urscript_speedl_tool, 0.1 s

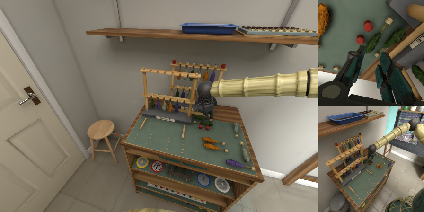R 314 517 598, 34 91 23, -5 -23 97, 32. Camera 648, 0 60 80, 100 0 0

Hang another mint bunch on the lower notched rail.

speedl(in_tool([-0.097, 0.043, 0.101, 0.37, 0.40, 0.41]), a=5)
rq_move(182)
